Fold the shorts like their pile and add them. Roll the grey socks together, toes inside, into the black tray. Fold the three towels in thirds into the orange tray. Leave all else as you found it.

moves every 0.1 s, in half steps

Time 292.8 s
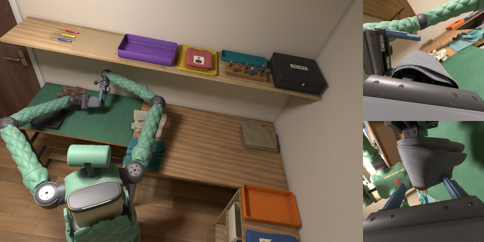C546 R390837602492564424507577564088e501802576 L386840600599491490499572430026e272812498

R473484515e447504510
R470490511
R475494505
R486496501
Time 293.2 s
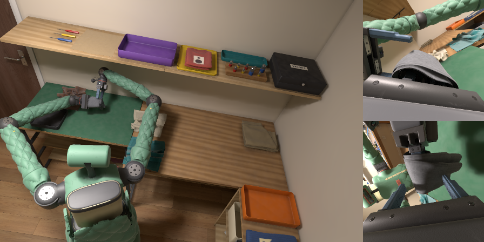C546 R384836606492564424507577564088e494802577 L386840600599491490499572430026e272812498

R492496499
R498496498
hold
hold
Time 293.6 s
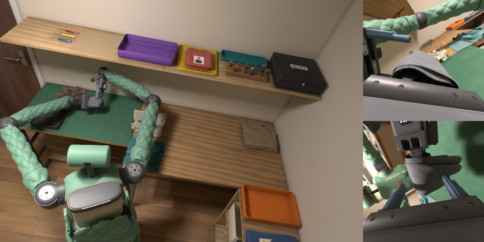C546 R383836606492564424507577564088e494802577 L386840600599491490499572430026e272811498

hold
hold
hold
hold
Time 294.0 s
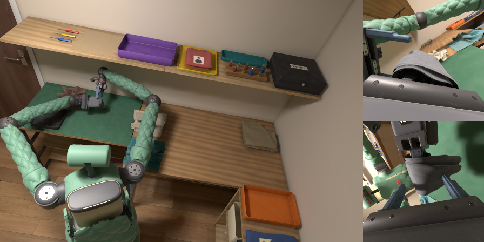C546 R383836606492564424507577564088e493802577 L386840600599491490499572430026e272812498

hold
hold
hold
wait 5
L499496496500500500483
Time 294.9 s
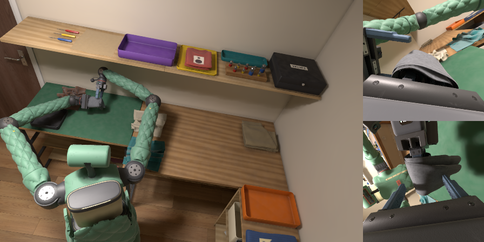C546 R383836606492564424507577564088e493802577 L386840600599491490499572430026e272812498

R497498493
R496502491
R494506487
R495510485
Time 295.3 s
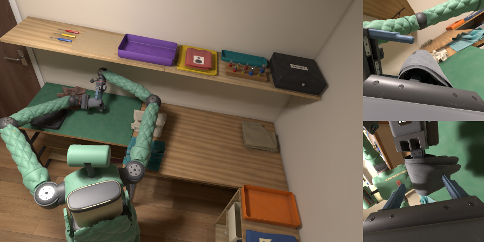C546 R383837605492564424507577564088e494802577 L386840599599491490499572430009e272811497

R493514480
R492516476
R495516475e489510504
R497514475
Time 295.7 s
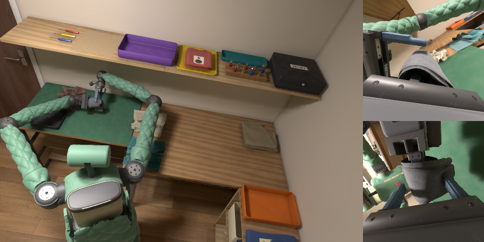C546 R381841600492564424507577564088e495803577 L386840599599491490499572430009e272811497

R497514475
R496516477
R496516477
R498512479
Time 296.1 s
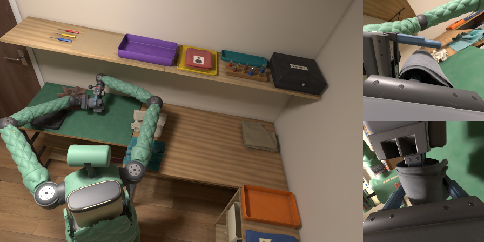C546 R381845595492564424507577564088e497805577 L386840599599491490499572430009e272811497

R499506486
R498502489
hold
hold
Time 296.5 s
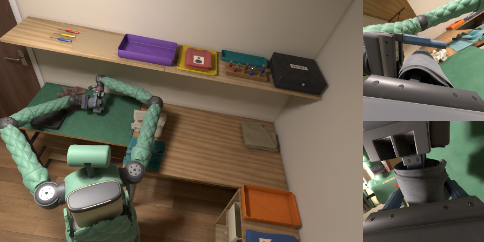C546 R381846594492564424507577564088e498805577 L386840599599491490499572430009e272811497

hold
hold
R500498498500500500497
hold
hold
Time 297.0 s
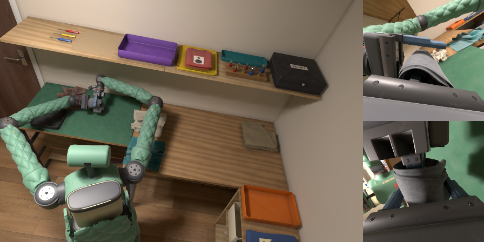C546 R381846594492564424507577564087e498805577 L386840599599491490499572430009e272812497

hold
R498496498502500500497
hold
R499496496500500500497
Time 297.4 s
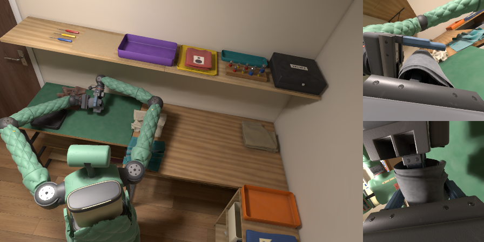C546 R381846594492565424506576564082e498805577 L386840599599491490499572430009e272812497

hold
R498496498500500500497
hold
R500498498500500500497
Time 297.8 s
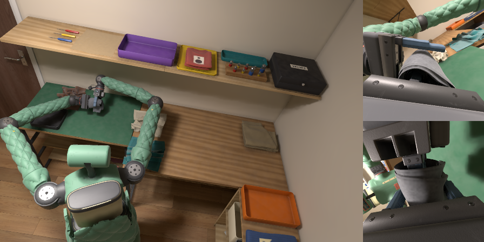C546 R381846594492564424506577564076e498805577 L386840599599491490499572430009e272812497

hold
R499496496500500500497
R499496496
R498496498500500498497
